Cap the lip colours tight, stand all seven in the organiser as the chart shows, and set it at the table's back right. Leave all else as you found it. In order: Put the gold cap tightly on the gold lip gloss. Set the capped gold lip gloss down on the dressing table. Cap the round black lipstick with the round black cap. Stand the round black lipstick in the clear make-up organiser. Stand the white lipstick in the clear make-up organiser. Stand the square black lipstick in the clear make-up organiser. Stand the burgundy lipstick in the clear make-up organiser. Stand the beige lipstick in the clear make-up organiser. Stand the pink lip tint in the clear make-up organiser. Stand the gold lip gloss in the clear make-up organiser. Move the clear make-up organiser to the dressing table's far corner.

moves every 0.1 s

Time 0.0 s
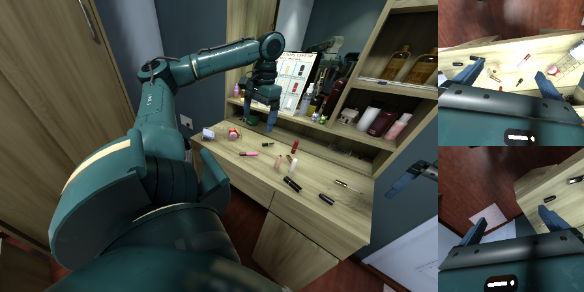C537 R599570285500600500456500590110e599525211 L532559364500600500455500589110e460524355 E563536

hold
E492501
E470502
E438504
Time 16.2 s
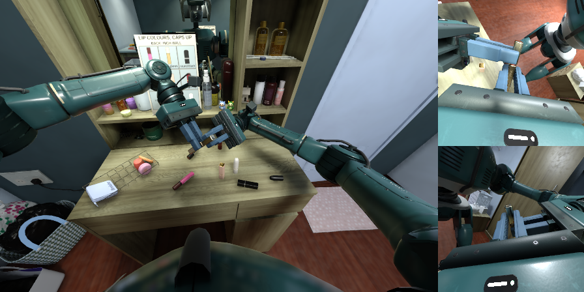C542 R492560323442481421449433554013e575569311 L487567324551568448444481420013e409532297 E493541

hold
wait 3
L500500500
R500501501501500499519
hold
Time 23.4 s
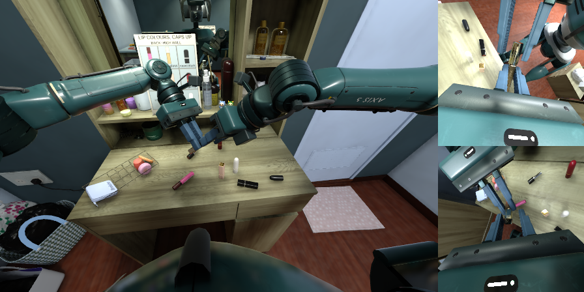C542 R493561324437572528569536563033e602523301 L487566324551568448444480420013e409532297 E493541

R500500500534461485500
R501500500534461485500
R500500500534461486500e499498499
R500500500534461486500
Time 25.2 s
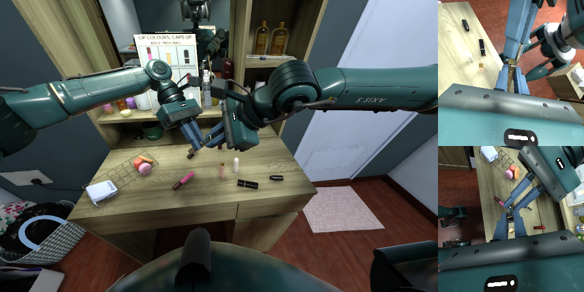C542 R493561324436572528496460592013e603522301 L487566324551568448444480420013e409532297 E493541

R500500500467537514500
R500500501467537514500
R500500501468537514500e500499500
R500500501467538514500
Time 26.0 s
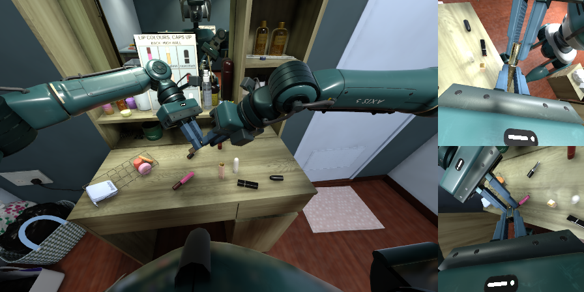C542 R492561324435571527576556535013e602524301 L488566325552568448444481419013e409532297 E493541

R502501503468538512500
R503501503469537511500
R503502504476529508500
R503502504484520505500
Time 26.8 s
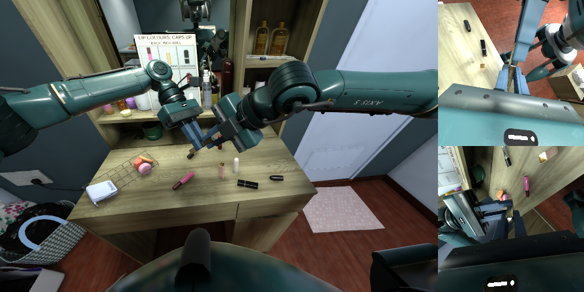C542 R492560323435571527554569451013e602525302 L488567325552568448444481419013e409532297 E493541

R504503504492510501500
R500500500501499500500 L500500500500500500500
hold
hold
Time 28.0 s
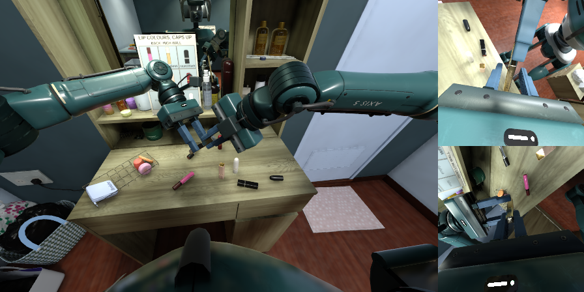C542 R492560323434570527550568446013e602526302 L488567325551568448444480419036e409532298 E493541

L490488508
L480487506504504501500
R500501500499500499500 L472491499509509503500
R499508498496501491500 L469504484515514506500
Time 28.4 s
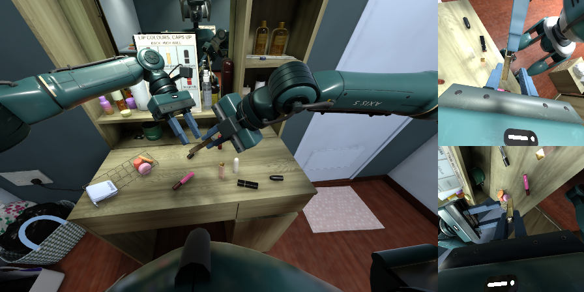C542 R492561323435571527550567445013e602526302 L480562326547572449440484422036e407530296 E493541

R498517496492501482500 L469518469520519508500
R497525495489502474500 L469526462522521509500e467492477
R498529494487502470500 L471527461522521509500e468493475
R498530493487502468500 L471527461522522509500e470494474
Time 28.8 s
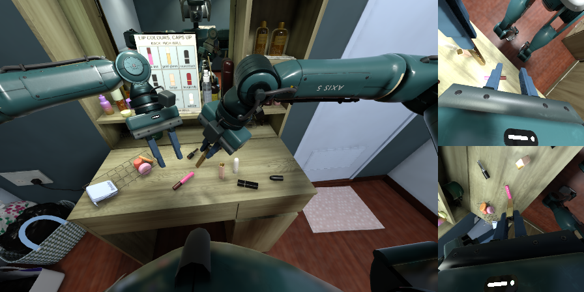C542 R491570321463592515567538436013e586519310 L468572312524590465421497439036e394526287 E493541

R498529493487502469500 L471526462521522509500
R499533495490502476500 L472524464521521508500
R500539496493502484500 L475522466520519508500
R500536498497501492500 L481517473515515506500
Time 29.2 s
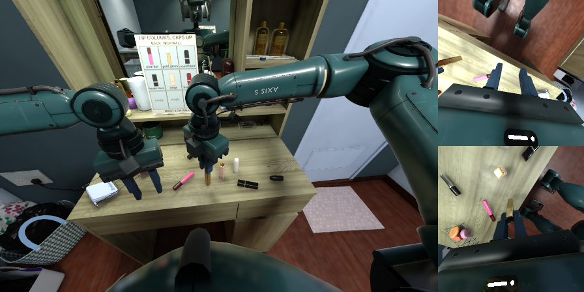C542 R490585319498600501572502431013e566519315 L456582297505599491406501465036e383526276 E493541

R500527499 L487511482510510504500
R500515500500500500500 L493506490505505503500
R500506500
L500500499500501500500
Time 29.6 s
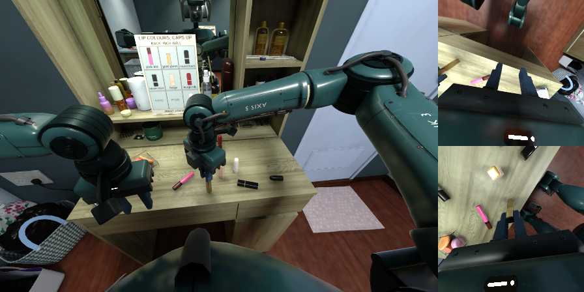C542 R490593319501600500572499431013e563523317 L452585292500600500403500475036e380527272 E493541

L500500500
hold
hold
R500501500
R500503500
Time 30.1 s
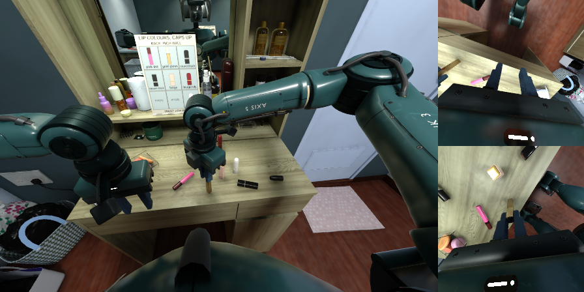C542 R490593319500600500572500431013e563523317 L452585292501600500403501475036e380527272 E493541

R500504500
R500500500
hold
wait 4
R500500500500500500515
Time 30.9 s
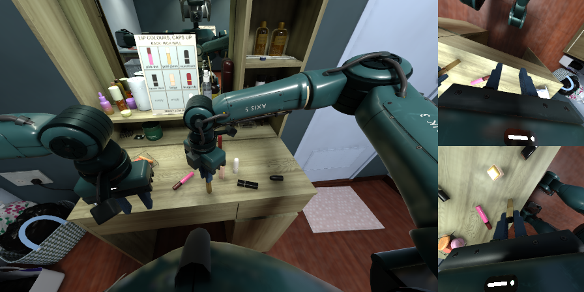C542 R490593319500600500572500431013e563523317 L452585292501600500403501475036e380527272 E493541

hold
hold
hold
L500500500500500500507
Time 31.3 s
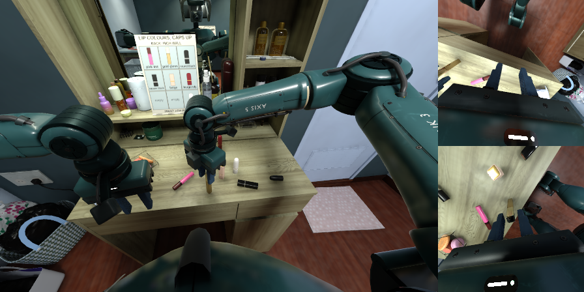C542 R490593319500600500572500431028e563523317 L452585292501600500403501475036e380527272 E493541

R500493500 L502501507501502500500
R500482500500500500515 L504503517503506500500
R513479504501505499500 L508506532505511500500
R532484508502512497500 L511508545507515500500
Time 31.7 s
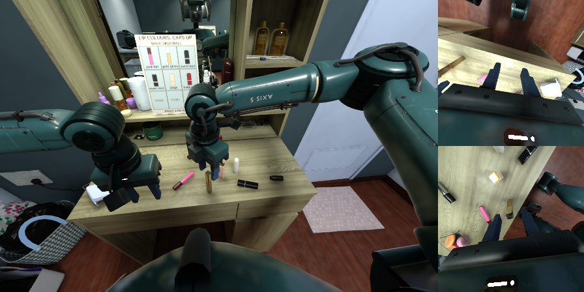C542 R494587320501600501568500427043e566520316 L455587302501600505401502486043e382528275 E493541

R549496511502519495500 L514509555509518500500
R557506513502522493500 L515509559510519500500e519503521
R560512513503523492500 L515510560510520500500
R561513513503524492500 L515509560510520500500
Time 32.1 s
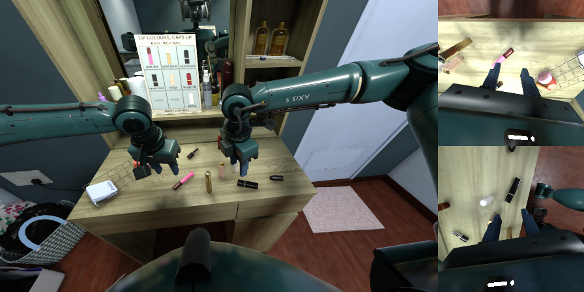C542 R515588324510599502546498411043e582519311 L460590323503599516401501511043e390530284 E493541

R561513513503524493500 L516509560510520500500
R561513513503524493500 L516509561511520499500
R558513513503523493500e530504483 L515510558510519499500e521509517
R555514512502521493500e526504484 L514511554510518500500e522509515
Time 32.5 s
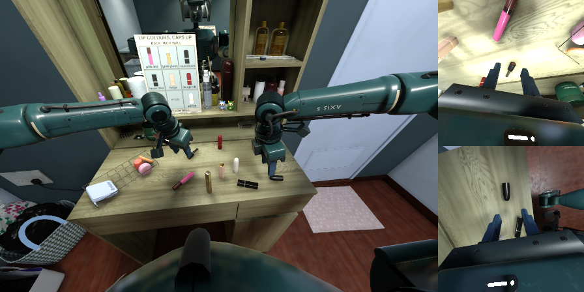C542 R543595331522598501508499400043e597521304 L467595351511595528409498542043e399535292 E493541

R540516508502515495500 L511513539507513500500e518509512
R521518503501507497500 L506516521504506500500
R507513501 L502512508
R501506501 L501506502
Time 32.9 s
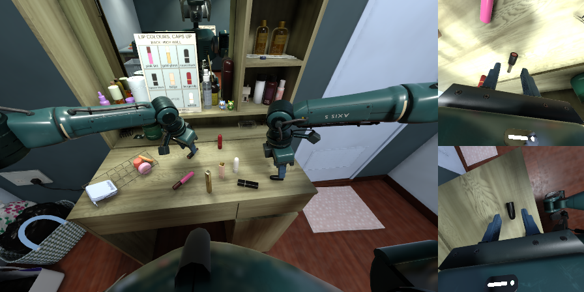C542 R552600332525597499498500400043e602524301 L469600359513594532413495549043e404538295 E493541

R500502500500500500500
hold
hold
R499509501500501500492 L499508503500502500492
R499517501500503499500 L499517506501503500500
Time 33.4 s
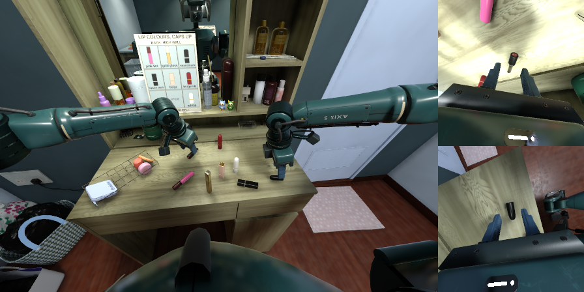C542 R552601332525597499498500400043e602525302 L469600359513594532413495549043e404539295 E493541

R500520501 L499521506
R501518501 L500518505500501501500
R502516500 L501515503
R502514499 L502514502
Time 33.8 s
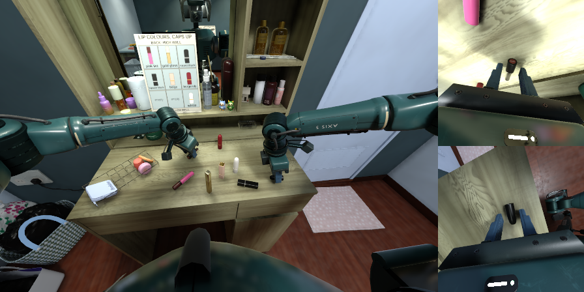C542 R552610332526596499495500400035e601528304 L469609361513594532415494552035e406543296 E493541

R502508500 L501508502
L500503501
L500501500
R500500500500500500465 L500501500500500500465
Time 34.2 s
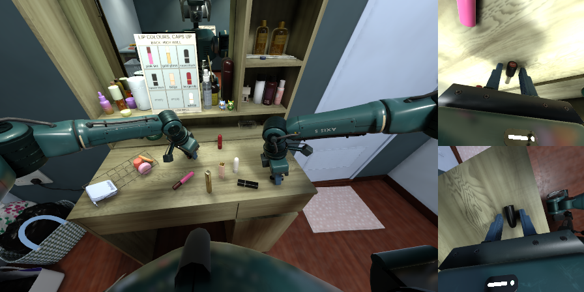C542 R553612332526596499495500400035e601529304 L470611362513594532415494552035e407544297 E493541

hold
hold
hold
hold
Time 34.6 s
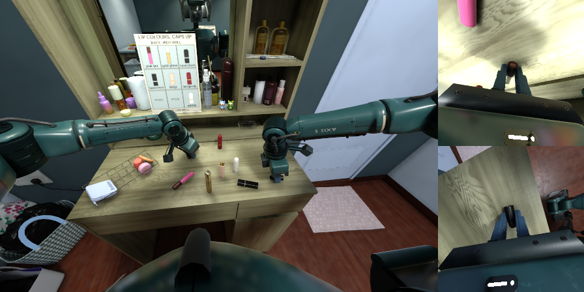C542 R553612332526596499495500400018e601529304 L470611362513594532415494552018e407544297 E493541

hold
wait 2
R499489500 L500493500
R498476500500501502500 L501485499501500499500
R490466500498502512500e514488487 L506476495505500497500
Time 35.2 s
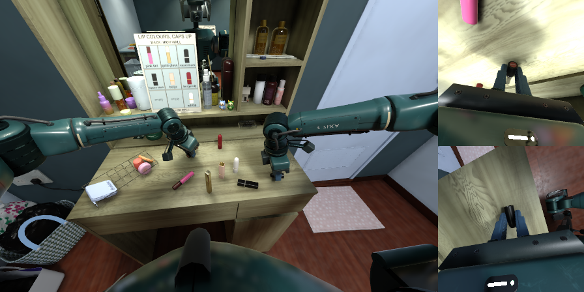C542 R552609332526597499495500400018e602527303 L470609362513594532415494552018e406543296 E493541

R481461501496503523500e521492481 L512474490508499495500
R474460502494504530500 L519471485512499492500
R471463502493504533500 L523472481515499490500
R470463502493505534500 L527472477518499488500
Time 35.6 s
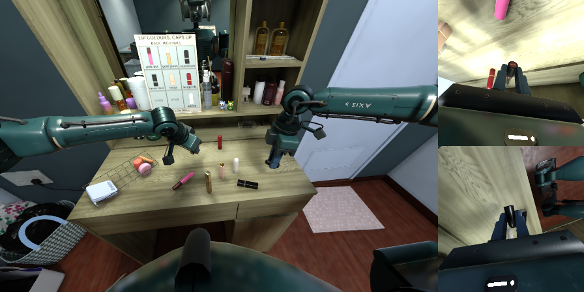C542 R542591333486599491492489401018e611527295 L477597356522585548413495550018e400540293 E493541

R470462502494505534500 L529473475520499487500
R470461502494505534500 L530474474521499487500
R471459502494504535500 L530473474520499487500
R472459502493504535500 L530472473520499487500e504519502
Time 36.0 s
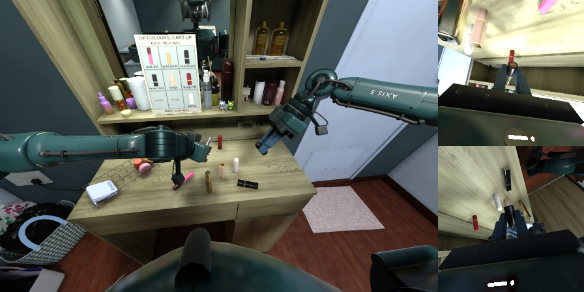C542 R530575334440578485493477403018e617532289 L489586345535562570412497547018e397545291 E493541

R473458503493505534500 L529472474521499487500e511521505
R474457503493505534500 L528472474521499487500e515523507
R475456503493504535500 L527473475520499487500e520526508
R476457503494504535500 L524475476518499488500e523525508
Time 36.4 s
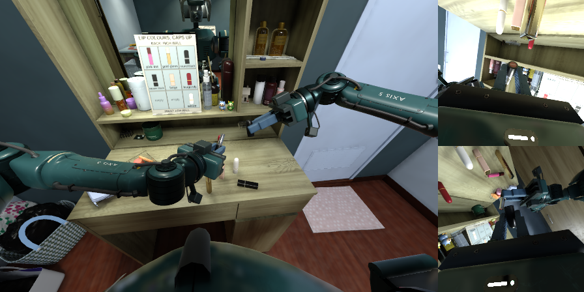C542 R519556335409538485502466406018e619538287 L501574334543531585411500545018e403554293 E493541

R477462502494505533500 L521479479516499490500e524521508
R483483498495503522500 L516483484512499492500e519514507
R491505494498501510500 L511488489508499495500
R496510494499500503500 L505495495505499498500
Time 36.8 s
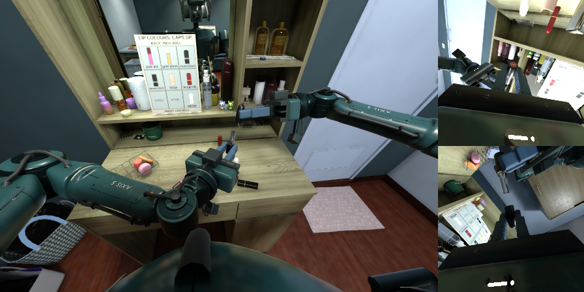C542 R512548335401507488509462408018e618545288 L507567327544512589410503544018e411560296 E493541

R498505497500500501500 L502498498
R499501499500500500500
hold
hold
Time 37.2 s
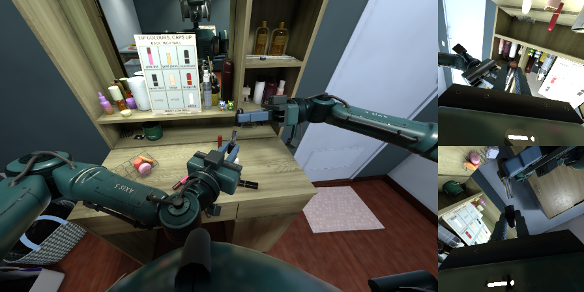C542 R511550334401505488509462408018e619546287 L508566326544508590410502544018e412561296 E493541

R498502497
R496503495
R496503494501500500500
R497503496
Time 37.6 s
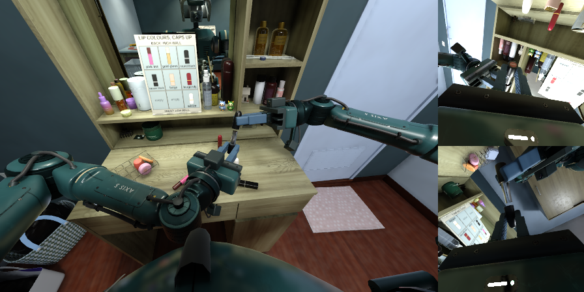C542 R510551332401505488509463408018e619546287 L508566326544508590410502544018e412561296 E493541

R498502497
R498501498500500499500
hold
hold
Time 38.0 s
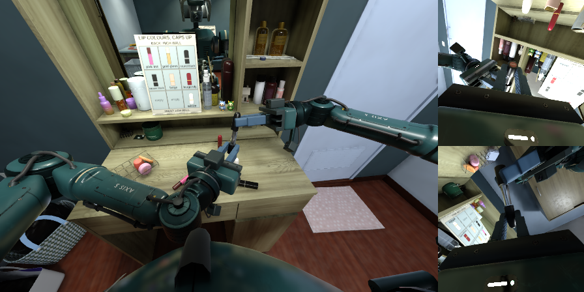C542 R510551332401506488509463407018e619546287 L508566326544508590410502544018e412561296 E493541

R500501500
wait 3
R500501499
R500503499499499500500
R501505499
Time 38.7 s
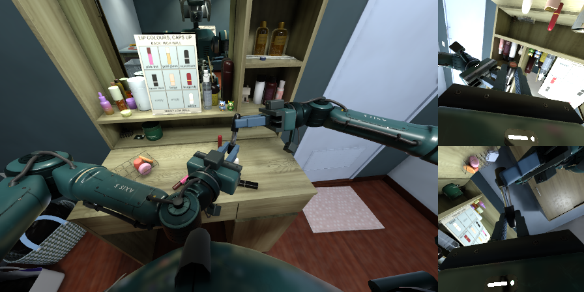C542 R510552331401506488509463408018e619546287 L508566326544509590410502544018e412561296 E493541

R500504499499500500500
R500499500500500500500 L500499500
hold
hold
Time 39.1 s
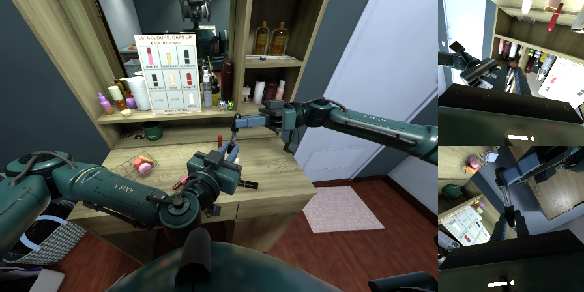C542 R510552331401506487510462408018e619547287 L508566326544509590410502544018e412561296 E493541

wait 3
R500501500
R500502500
R501502500
hold
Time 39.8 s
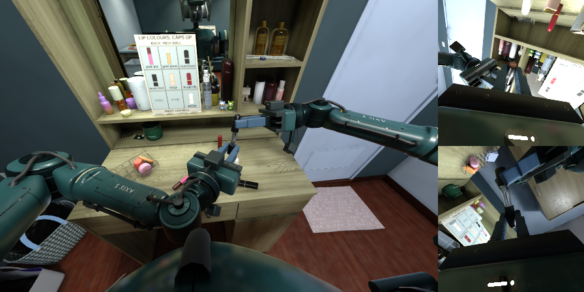C542 R510552331401506487510462408018e619547287 L508566326544509590410502544018e412561296 E493541

hold
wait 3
R501501499
hold
hold
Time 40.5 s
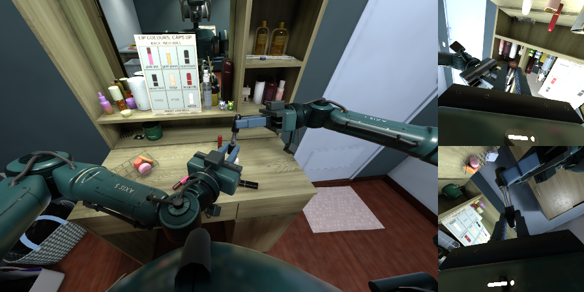C542 R510552331401505487510462408018e619547287 L509566326544509589410502544018e412561296 E493541

R501502500
R501502501
hold
R499501501
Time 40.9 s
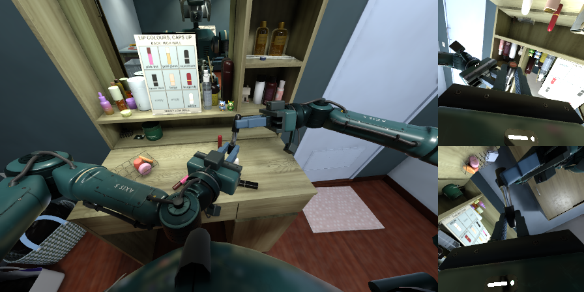C542 R510552332401505487510462408018e619547287 L508566326544509590410502544018e412561296 E493541

hold
R499501500
hold
R499501499
hold
R499501499
R499501499
hold
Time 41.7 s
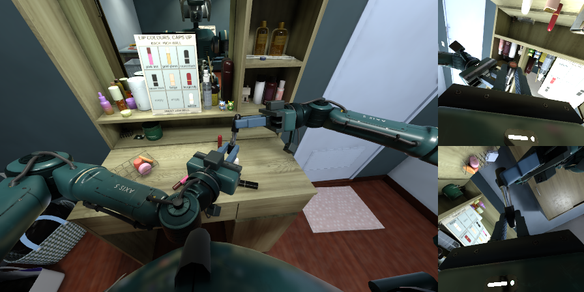C542 R510552331401506487510462408018e619547287 L508566326543509590410502543018e412561296 E493541

R500501498
hold
R500501499
R500501500
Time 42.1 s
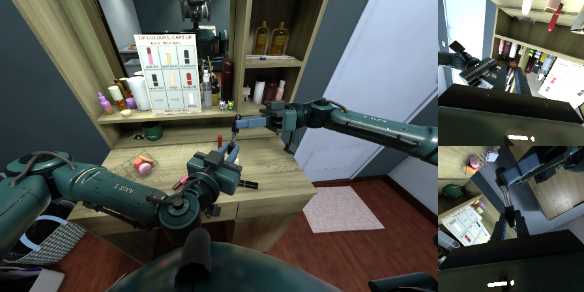C542 R510552331401506487510462408018e619547286 L508566326544509590410502544018e412561296 E493541

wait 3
R500501499
R501501499
hold
R501502500
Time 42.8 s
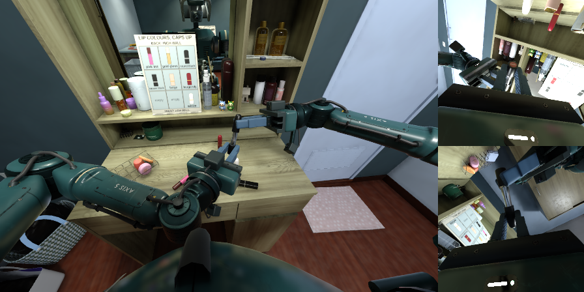C542 R510552331401506487510462408018e619547286 L508566326544508590410502544018e412561296 E493541

hold
R500501502
hold
R499500502
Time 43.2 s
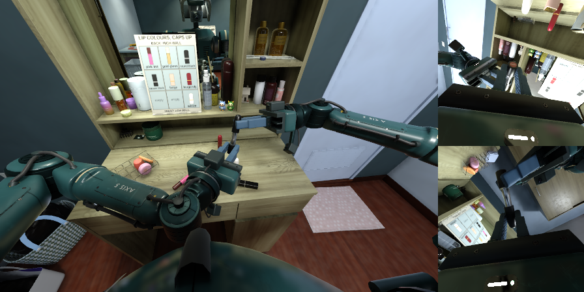C542 R510553331401506487510462408018e619547287 L508566326543509590410502544018e412561296 E493541

hold
R498500501
R498499500
R499499499
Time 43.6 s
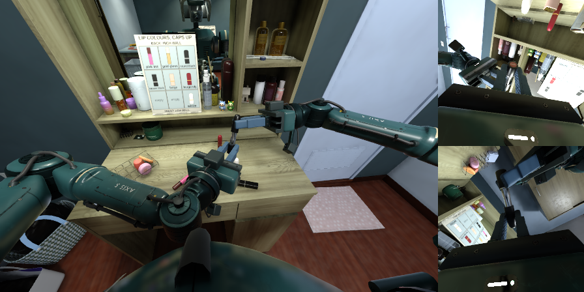C542 R510553332401506487510462408018e618547287 L508566326543509590410502543018e412561296 E493541

R499499498
R500499498
hold
R501500499
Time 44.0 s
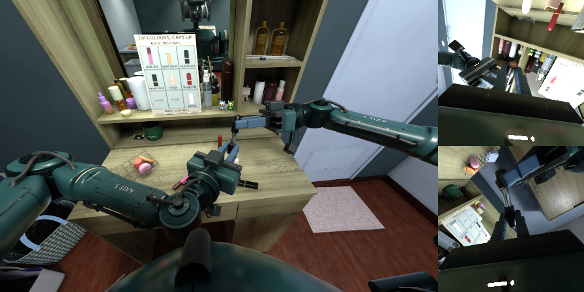C542 R510552331401506487509462408018e619547287 L508566326543508590410502543018e412561296 E493541

R502500499
R501500500
R500500501
R500501502
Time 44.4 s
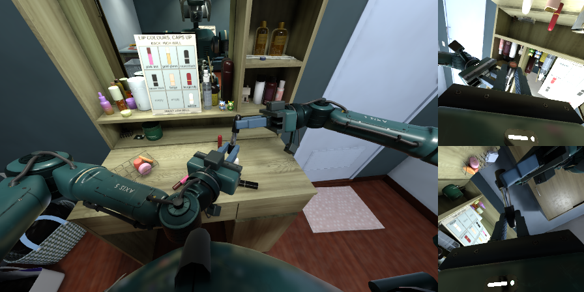C542 R510552331401506487510462408018e619547286 L508566326544508590410502544018e412561296 E493541

hold
R500500500
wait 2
R500501500
R500501499499500500500
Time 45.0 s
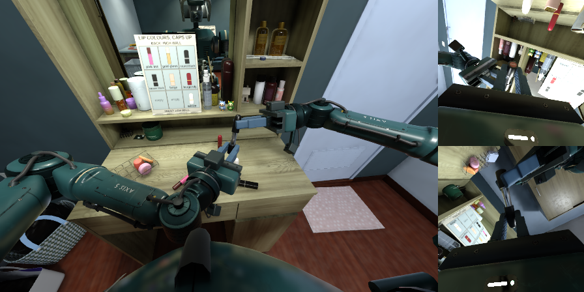C542 R510553331401506487510462408018e619547287 L508566326544509590410502544018e412561296 E493541

hold
hold
hold
R498507497
